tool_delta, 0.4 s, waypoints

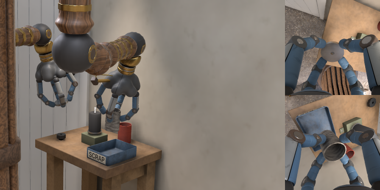R -80 483 1637, -21 93 28, 26 -23 94, 50, tips 0 -34 178, 35 0 178, 0 35 178, -35 0 178. L -304 501 1848, 24 95 19, 90 -30 33, 49, tips 0 34 178, 34 0 179, 0 -34 179, -34 0 179. Camera 1450, 1 24 97, 100 -5 0

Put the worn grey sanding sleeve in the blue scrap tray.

R484487545500500490486t500511495i483500493m500483493r516500492 L500500500500500500485t500488495i482502492m500517492r518500492
